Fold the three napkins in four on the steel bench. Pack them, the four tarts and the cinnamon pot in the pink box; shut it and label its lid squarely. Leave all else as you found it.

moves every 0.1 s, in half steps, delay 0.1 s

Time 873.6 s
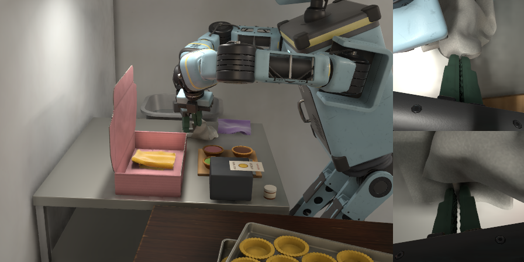C521 R490645631503600502521502402006e523565695 L501629612513592538595500469002e520556521

R500506502
hold
R502504502
R502500502
R502496502
R503486503
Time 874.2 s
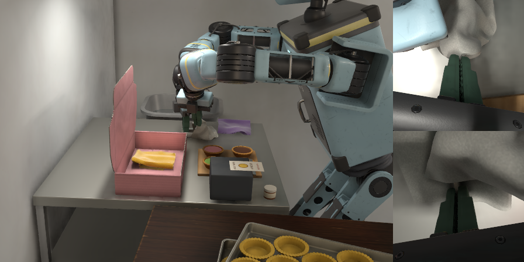C521 R491645631503600502521501402002e523565695 L501629612513591538595500469002e520556521

R503478505
R505474505
R505474503e504478509
R503476503
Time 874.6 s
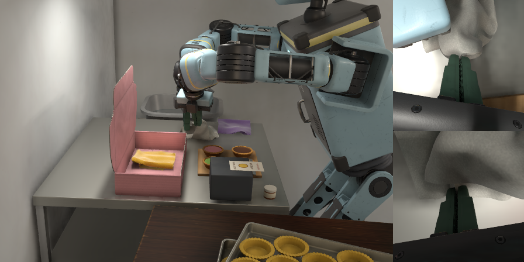C521 R491641632503600502521501402002e523563696 L501629612513592538595500469002e520556521

R503480503
R503488503
R500494502
hold
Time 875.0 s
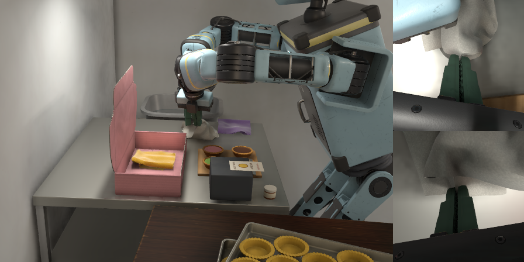C521 R492637633503600502521501402002e524560697 L501629612513592538595500469002e520556521

hold
hold
R501494504500504500500 L498496500500498500500
R501488506500510500500 L496490499e502486500
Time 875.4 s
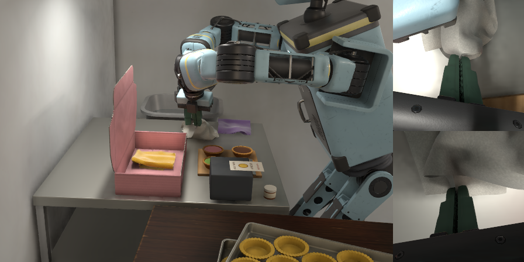C521 R492636633504600502521502402002e524560697 L501629612513592538595500469002e520556521

R500482510500514500500 L496486499498498502500
R499480512500518500500 L494484499496498501500
R499476514498522500500 L492482498496498501500
R499472516498524500500 L490478500496498501500
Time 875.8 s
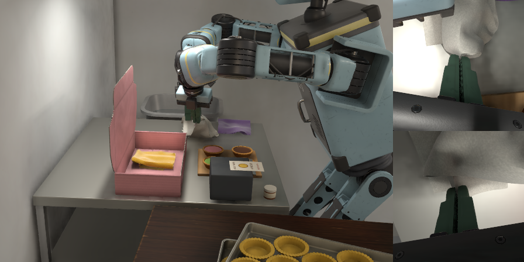C521 R492632635504600502509501400002e525558700 L499625611511592537596500471002e520553521

R499470516500526500500 L490476500496498501500
R499468516500528498500 L488474499496498501500
R497468516498528498500 L488474497494496501500
R496468518500528500500e509478514 L488474497493496503500
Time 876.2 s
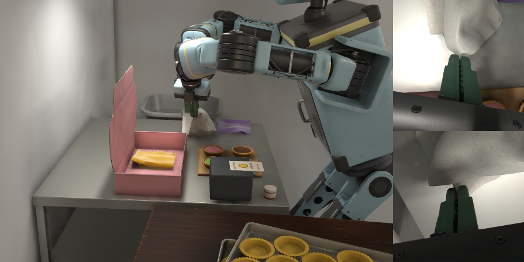C521 R492626639505600500489501401002e526555703 L497620611510594534596500472002e520550522

R496470518500528500500e510476512 L488476497493498503500
R499472516500526498500 L488476497496498501500
R495472515498526500500 L486474499495496503500
R495474515498526502500 L486478499493496503500
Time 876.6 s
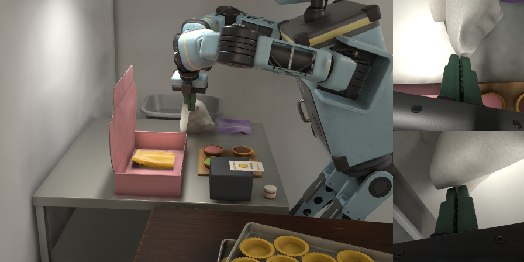C521 R491618643505600499466500406002e529550707 L494614611507595530597500475002e521546525

R492470517499528504500 L484476499493496503500
R492470517500530502500 L484474497495496503500e504476509
R490468516500530502500 L482472496495494505500
R490468516499530504500 L482474498493494505500
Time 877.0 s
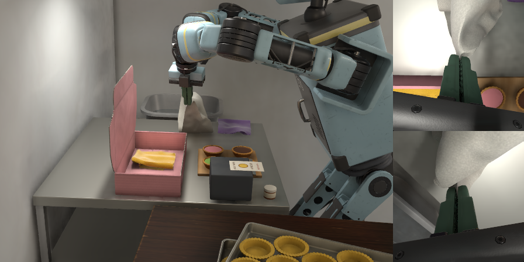C521 R489612646503600497449499414002e531547710 L491609610504596526597502477002e521543526

R490472516499530504500 L482476498493494505500
R488470518500530502500 L480472498493494505500
R488470516500530502500 L480474496493496505500
R488472516499528504500e511480506 L480474496493496505500e503492507
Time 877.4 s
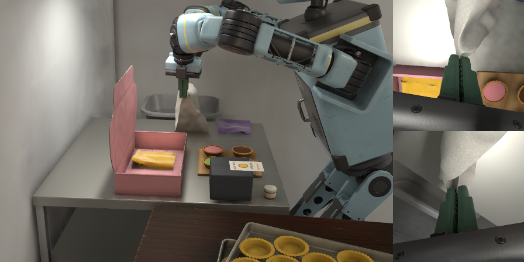C521 R487606650500600496431497428002e533544712 L487604610500598521598504482002e522538529

R486472515499528504500 L480474498493494505500e505482515
R487472513500528502500 L480478498493494503500e504482517
R487474513500526502500 L480476500495496505500e504480519
R487480513500526502500 L482482498495496505500
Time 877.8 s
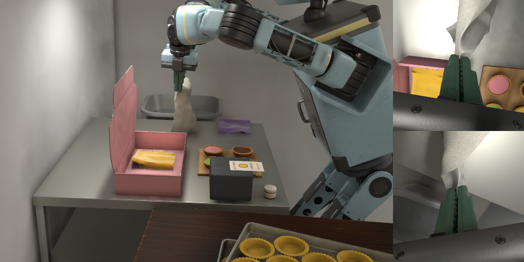C521 R484600653497600496418495444002e535540713 L482598609497599516599506485002e522535533

R485482511497524503500 L480482498495494505500
R483480511496524507500 L480482500495494505500
R481480510498524508500 L480482500496496507500
R479480510498524508500 L478482499496496507500
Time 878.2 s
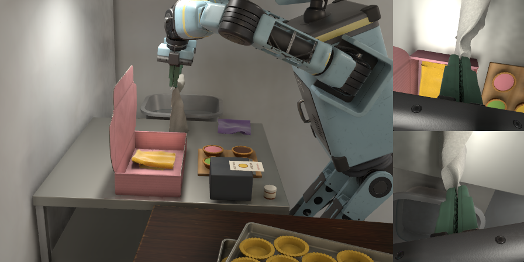C521 R481596655492600496409491460002e536539714 L478594609492599512599509488002e523533536

R477480509496524507500 L476482499496496507500
R477482509496522507500 L476484499494496507500
R477482509498522508500e503488497 L476484499494496507500
R477482509498522508500e503484495 L478484499496494507500
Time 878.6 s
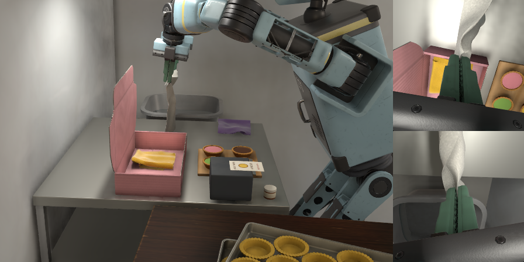C521 R476592657486599496404486476002e537537715 L473590609487599509599514491002e523531539

R477484509499522506500 L478486499496494507500
R477484509497520505500 L478486497496496507500
R478486507497518505500 L480488500497498505500
R480486508499518506500 L482490500497496505500
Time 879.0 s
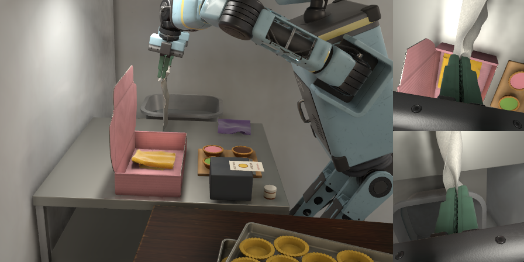C521 R471588659481598496402481492002e538535714 L468587608481598506598519493002e524530542

R484490507499514504500 L484492500497496505500
R487492505499512504500 L486492499
R489494504499510504500 L490492500499498504500
R491496502500506502500 L494496501
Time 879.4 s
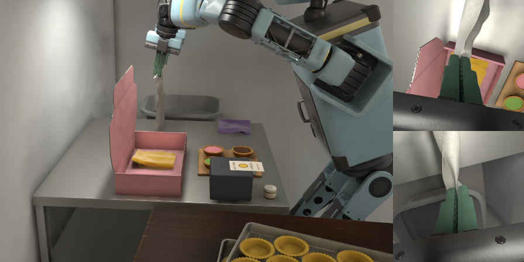C521 R467586661478597498403478503002e537534713 L465585609478598504597522495002e524530544

hold
L498500500
hold
hold
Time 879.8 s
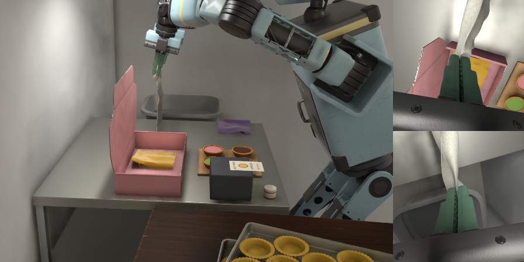C521 R467585661477597498403477504002e537534712 L464585609477597503597523495002e524529545

hold
R500500500500502500500
hold
hold
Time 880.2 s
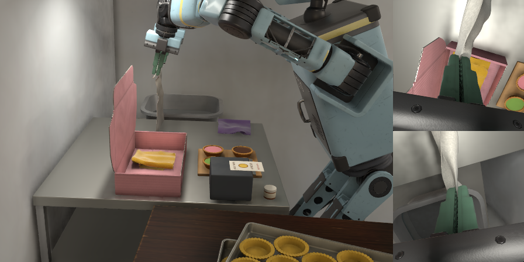C521 R467585661477597498403477505002e537534712 L464585609477597503597523495002e524529545

hold
hold
hold
hold
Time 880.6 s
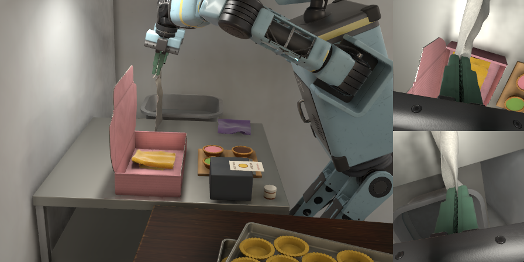C521 R467585661477597498403477505002e537534712 L464585609477597503597523495002e524529545

hold
hold
hold
hold
hold
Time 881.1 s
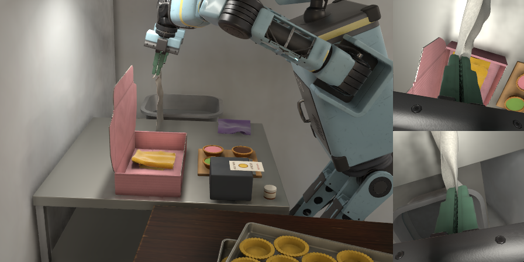C521 R467585661477597498403477505002e537534712 L464585609477597503597523495002e524529545

hold
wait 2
R502504500 L500504500
R502508500500500502500 L502510498500500502500
R502514500502500502500 L504514499e502494498
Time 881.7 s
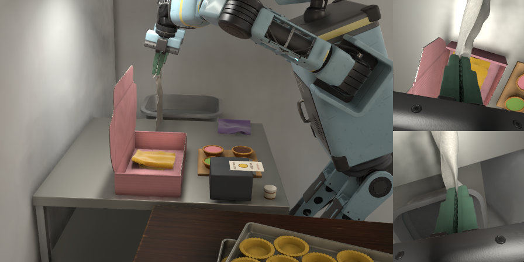C521 R467586661477597498403477505002e537535713 L464586609477597503597523495002e524530544

R504516501502500502500 L504516499500500502500
R506518501502500502500 L506516499500500502500
R507518504502500502500 L507518497500500502500
R508516502502500502500 L507516497499500504500
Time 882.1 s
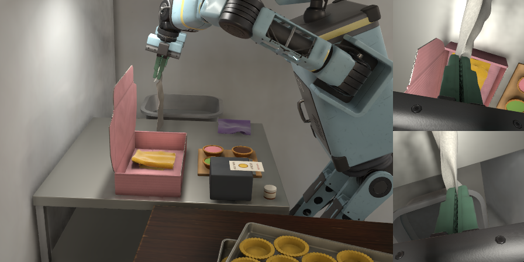C521 R468589661475597499403476505002e538535714 L465589608476597503597524495002e524529544

R510514500502500502500e505496505 L509514498
R512512501 L513512497
R516510500500500502500 L517510498500500502500
R520510500 L521510498
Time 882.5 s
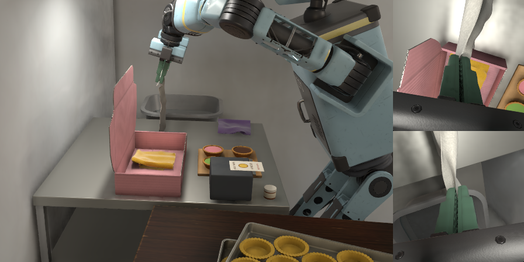C521 R470592661474597500404474504002e539536716 L468592608474597503596526495002e524529541

R526508502500502502500 L527508500
R531508501 L531508499
R531508499502500502500 L531508497500498502500
R531508499 L531510497
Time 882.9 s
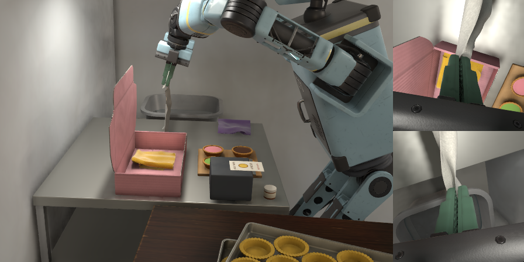C521 R476594661472596500404473505002e542536720 L474594608473596503596527495002e525527538

R531510501 L531510499500500500500e508488490
R531512501e512496513 L531512499e508488492
R531514499e510496510 L531514499
R533516499e512498513 L531516497
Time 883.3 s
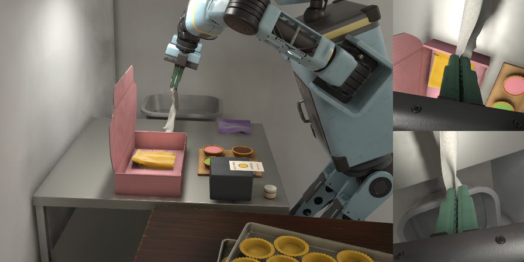C521 R483597660472596500404472505002e544535722 L480596608473596503596528495002e527525536

R535522499 L533520497
R531520501 L533520499
R529514500 L529516498
R523512499 L523514499
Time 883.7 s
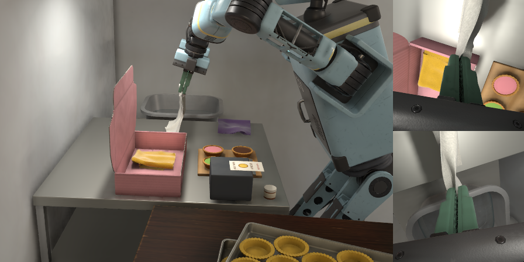C521 R490601660472596500404472505002e546536725 L488600607473596503596527495002e527524535

R516510500 L516510500
hold
R502502500
hold
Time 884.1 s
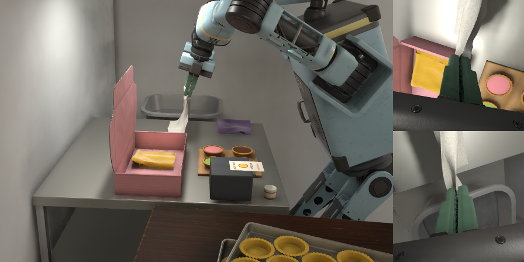C521 R493602660472596500404472505002e546537726 L490602607473596503596527495002e527524535

L500500498
hold
hold
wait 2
R508506502500500498500 L508506500
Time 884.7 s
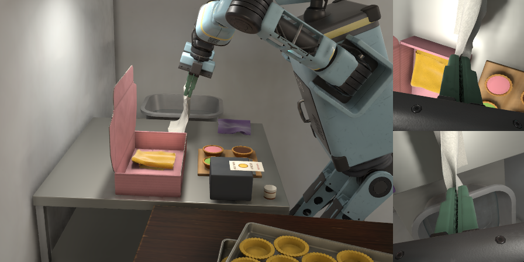C521 R493602660472596500404472505002e546537726 L490602607473596503596527495002e527524535

R518514500 L516514500500500498500
R525522499499500496500 L525522499499500496500
R529528500499500494500 L529526498499500494500e500500502
R531530501500500492500 L531530499500500492500
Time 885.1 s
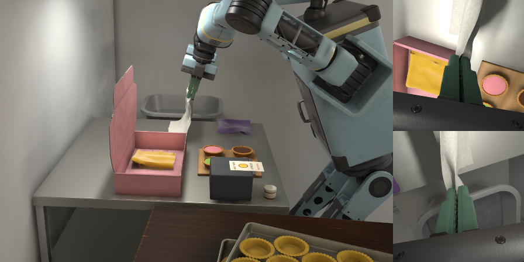C521 R496605660474597500404474505002e546538727 L494605607474597503597526495002e527525534

R531528501500500492500 L529528498500500492500
R529528498500500490500 L529530498498500489500
R527530500500500490500e497504497 L527528498498500489500
R525530499501500488500 L525530497500500490500
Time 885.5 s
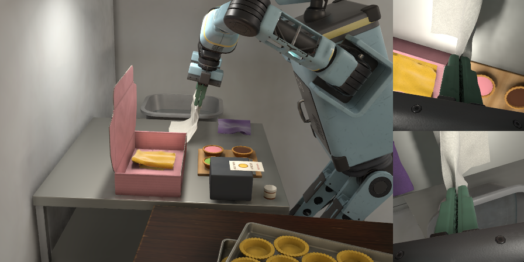C521 R503612659481598499402481505002e546540727 L501612607482598503598518495002e525528535

R525528499501500488500 L525530497501500488500
R523528499499500487500 L523528499499500485500
R520528500499500485500 L519526498499500485500
R516526501499500485500 L515526499499500485500
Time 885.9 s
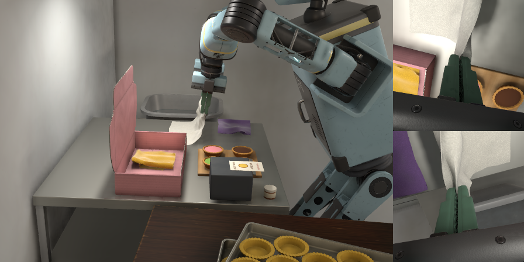C521 R508618659489599499401489505002e545542727 L506617606490599503599511495002e524531535

R512524501499500485500 L513526499499498485500
R510524500500500484500 L513524499499500485500e492516507
R510524500501500484500 L510522500500500484500e491522504
R508522500501500484500 L508520500500500484500e489528502
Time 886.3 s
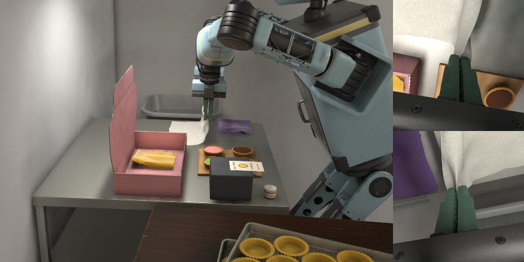C521 R511623659500600498400500505002e543546726 L509623606500600502600500495002e522536535

R506520499500500484500 L504520499500500484500e491524502
R500518500499500485500 L498518498499500485500e491524504
R496518501499500485500 L496518499499500485500
R485514501500500484500 L487514501499500485500
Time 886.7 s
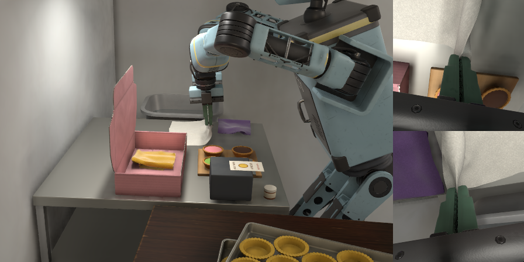C521 R512628659513599498401513505002e540549724 L509628606514599502599486495002e519543536

R481514502499500485500 L480514500499500485500
R477512503500500490500 L475512501499500487500
R475512503502500492500 L475512501500500492500
R473510500 L473512500
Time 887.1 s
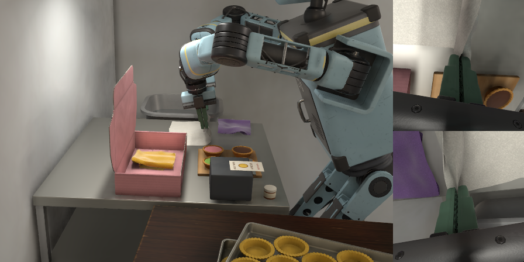C521 R508631659522597497403522505002e537552721 L506630606523597501597477495002e518548537

R471510502 L471510500
R471510502500500500500 L471510500
R471510502 L471510500
R473510502e491502486 L471508500e497508516
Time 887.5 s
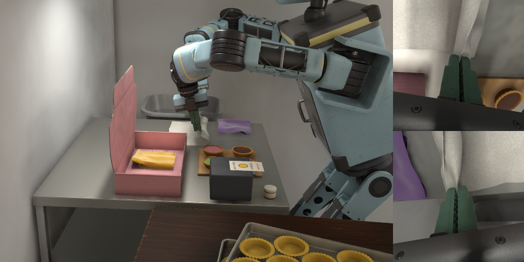C521 R501633660524597498403524505002e534555717 L499633606524597501597476495002e517553540

R475508501 L473508500e499502516
R477506501501500504500 L477508501499500504500e500502510
R477506503500500508500 L477508501498500508500
R479508502501500513500 L478506499499500512500
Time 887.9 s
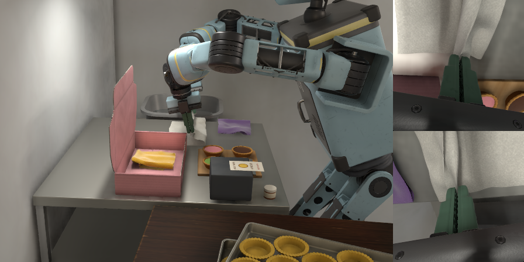C521 R496635660522597498403522505002e532555715 L494634607522597501597478495002e516553543

R481508502500500516500 L480508500501500515500
R484504500501500515500 L484504500501500515500
R487502501499500512500 L490504500499500512500
R494502501 L494502499
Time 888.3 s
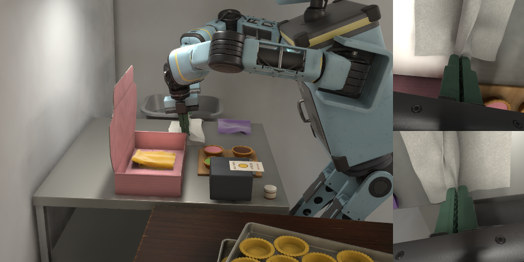C521 R492636660512599498401512505002e533555716 L490636607513599501599487495002e516552542

hold
hold
hold
R498502502500500498500 L498502500500498508500
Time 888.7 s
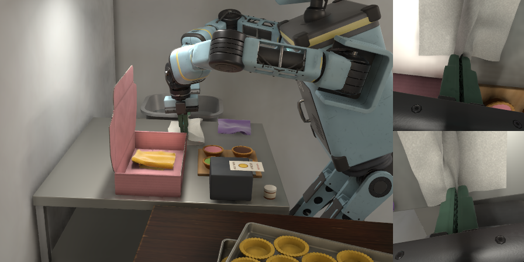C521 R492636660510599498401510505002e533555716 L489636607511599501599489495002e516552542

R496504501501498496500 L496504499500498516500
R494506501499498494500 L494506499502498521500
R494506501500498492500 L492510498501498523500
R494508501500498492500 L492510498501496525500e505474505
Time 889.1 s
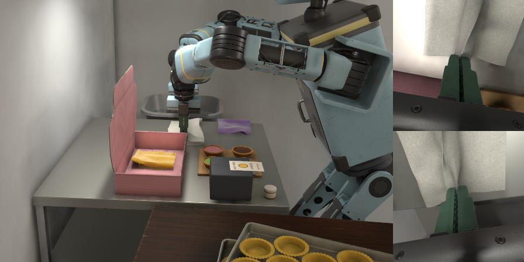C521 R490637660515599497401515504002e532556714 L488637607497600503600503497002e517549541

R494508501500498492500 L492508498501496525500
R494508501499498494500 L494508499499498522500
R494510501499496494500 L494510499500498518500
R496508501501498494500 L494508499499498512500
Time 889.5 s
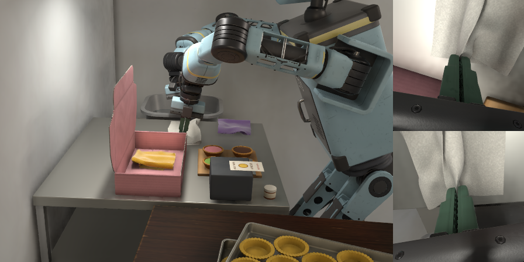C521 R489639660520598497402520501002e530559712 L487639607480598503598520499002e518545542

R496508501501500494500 L496508499500500508500
R498510502501500494500 L498510498
R498510502499500494500 L498512498499500504500e497514497
R498508502 L498512500499500504500e495520493
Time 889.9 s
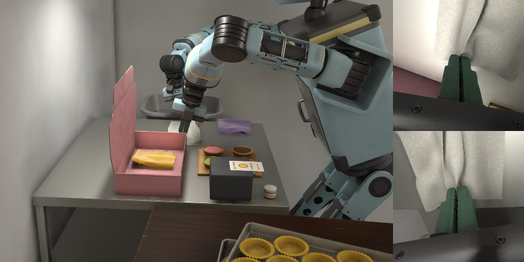C521 R488641660524597498403524501002e529560710 L486641607476597503597524498002e518545543

R498508502501500496500 L498508500499500504500e497514495
R496506501501500496500 L497506497499500504500e498508500
R496506499501500496510 L496504499499498504510
R496504501500500498507 L496504499500498500507
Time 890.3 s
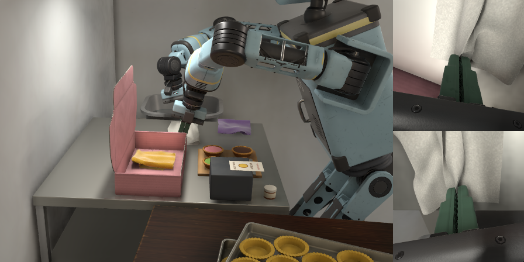C521 R488642660527596497404527502002e528562708 L485643607474596503596526499005e517548542

R494500499500500502513 L496500501501500496503
R494498499499500504500 L494500501500500492500
R492498500499500504521 L494500501500500490508
R491498502 L491500502500502490500
